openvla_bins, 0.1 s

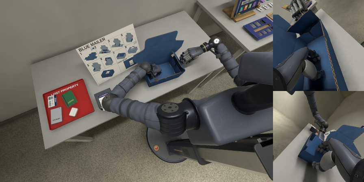R 361 -211 921, -43 49 76, -83 10 -54, 43, tips 15 17 124, 21 74 125, 4 75 125, -12 76 122, -27 79 109. L 149 -119 982, 1 38 93, -82 53 -21, 38, tips 15 -20 124, 21 -73 125, 4 -73 125, -13 -74 121, -27 -76 109. Base. Camera 880, -1 -38 -92

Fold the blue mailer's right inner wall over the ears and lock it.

119 132 128 126 122 130 106 128 128 128 128 128 128 128 128 128 128 127 128 128 126 128 128 128 128 128 128 128 99 128 128 128 128 128 128 128 128 128 128 128 128 128 128 128 128 128 128
